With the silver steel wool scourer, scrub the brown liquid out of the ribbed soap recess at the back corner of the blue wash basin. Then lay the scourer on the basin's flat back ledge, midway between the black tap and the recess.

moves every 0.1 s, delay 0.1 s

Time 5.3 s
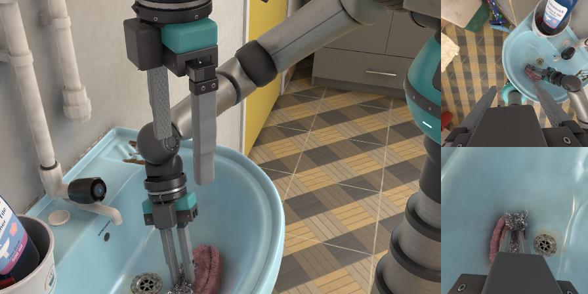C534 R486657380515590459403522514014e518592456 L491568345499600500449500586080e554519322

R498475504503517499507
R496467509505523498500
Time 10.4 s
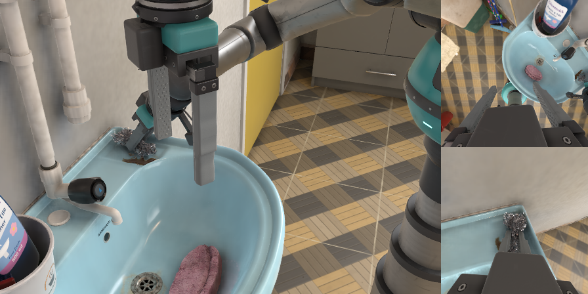C534 R457632446458581540569500572014e523583475 L491568345499600500449500586080e554519322

R517502477495513496500
R515502478497509497500
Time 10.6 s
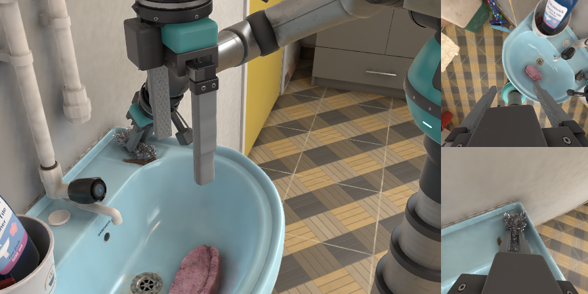C534 R459632444464584541576500566014e522584472 L491568345499600500449500586080e554519322

R502501499499505498500
R489501516
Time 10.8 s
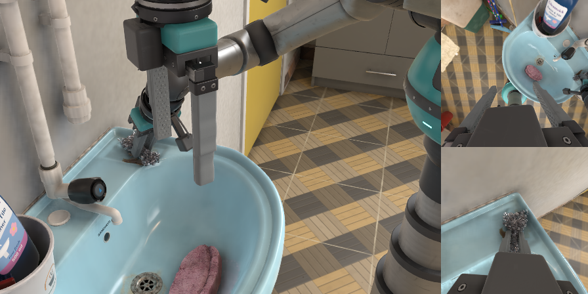C534 R462632439468585542580501560014e521587468 L491568345499600500449500586080e554519322

R488501504
R493501484501500501500
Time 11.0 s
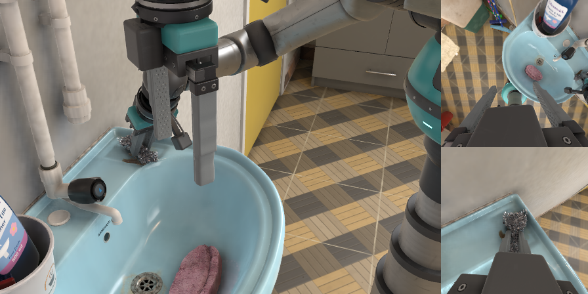C534 R459632443470586542581500559014e520586468 L491567345499600500449500586080e554519322

R489501493502500502500
R485502510501499502500
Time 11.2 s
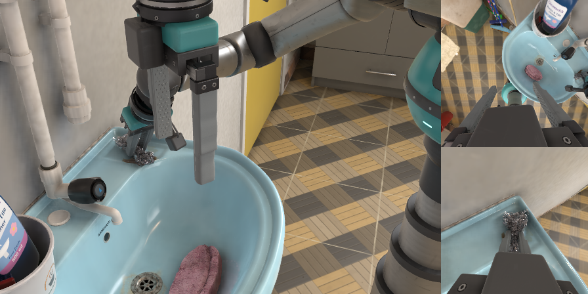C534 R458632439469584544581499558015e519587465 L491567345499600500449500586080e554519322

R495503501500497502500
R508502484502495502500
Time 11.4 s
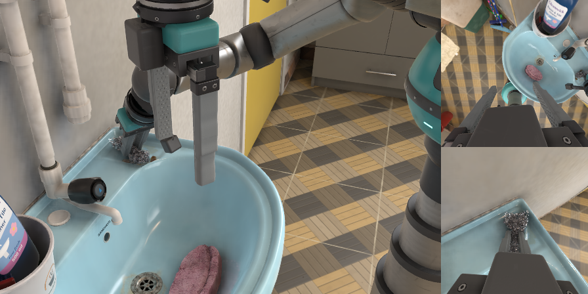C534 R455632442468584544581500559014e519587466 L491567345499600500449500586080e554519322

R506501492504491503500
R499501511506486505500
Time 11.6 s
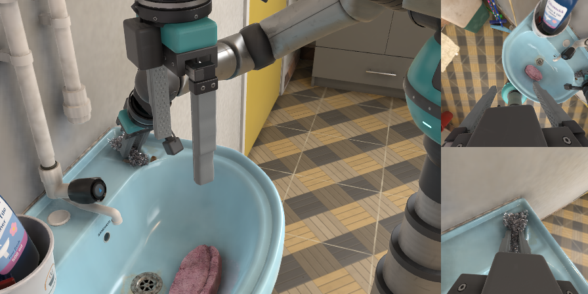C534 R457632438464582544578500563014e520588466 L491568345499600500449500586080e554519322

R511501513507484506500e513486531
R523501504507484507500
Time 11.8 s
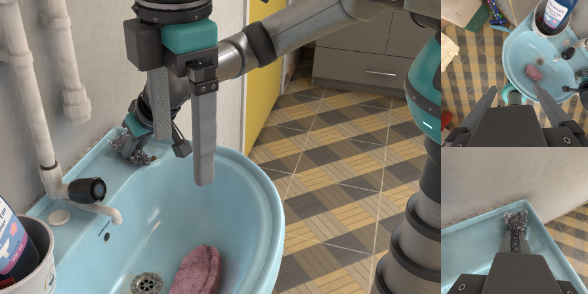C534 R457632441455578543570501571014e522585473 L491568345499600500449500586080e554519322

R507502498505483504500
R487504496502482500500
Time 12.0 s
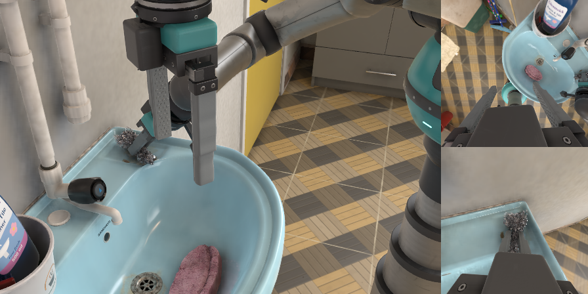C534 R460631441447574542563502577014e524583476 L491568345499600500449500586080e554519322

R495503492500483500500
R511501488500483501500
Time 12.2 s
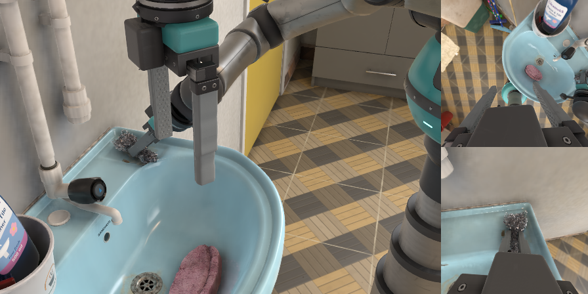C534 R458631440441573535550499586015e525579480 L491568345499600500449500586080e554519322

R496502489499485499500
R476502494498489496500
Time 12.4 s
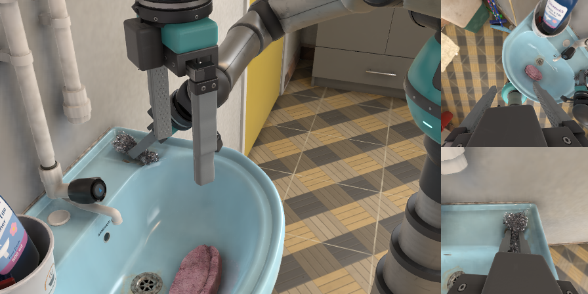C534 R460631438437572529542500591014e526578482 L491568345499600500449500586080e554519322

R488502493497494493500
R510501493496497489500
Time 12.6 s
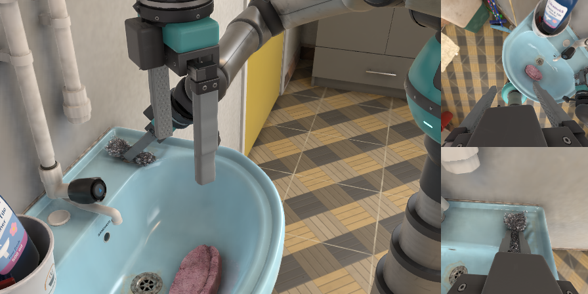C534 R455632437438576522534500594014e524576482 L491568345499600500449500586080e554519322

R502502496495496486500
R484501501495494485500
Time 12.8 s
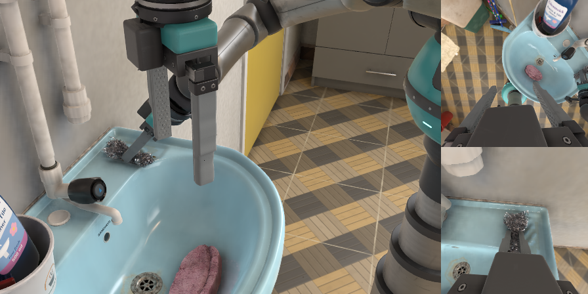C534 R457632435445581519532500595014e523574482 L491567345499600500449500586080e554519322

R483494499496493490500
R491487491498490496500
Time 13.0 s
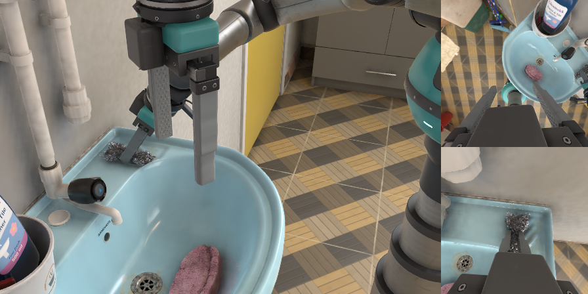C534 R454632436452586515529499596014e522573482 L491567345499600500449500586080e554519322

R493482477499485498500
R491481467500482498500
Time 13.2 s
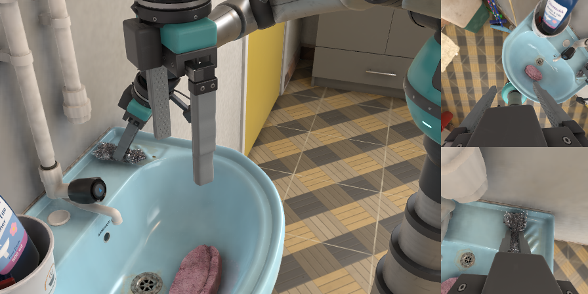C534 R452629434454588510522500598014e521572481 L491568345499600500449500586080e554519322

R491488470500485498500
R494495479500490499500
